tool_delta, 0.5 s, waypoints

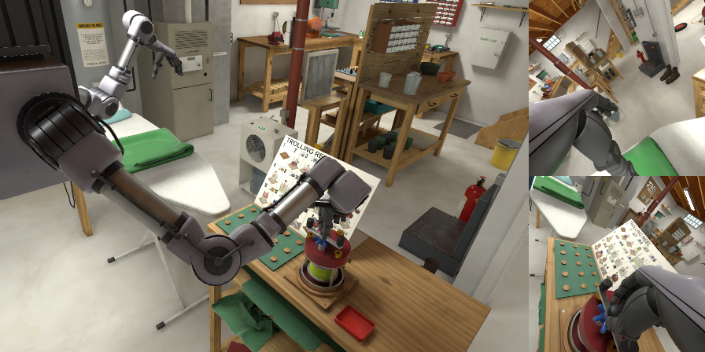R 207 597 740, 0 100 0, 5 0 100, 19, tips 15 30 124, 22 63 125, 5 64 125, -11 40 66, -27 38 59. L -368 389 1426, 0 100 0, -73 0 -68, 96, tips 15 12 123, 26 -105 124, 5 -106 125, -16 -106 122, -40 -102 103. Base. Camera 805, 4 51 86, 100 -7 0

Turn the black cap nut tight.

R499502501500500624482t501513497i500495499m500494498r500500495l500501496 L500500500t500500500 B500500500
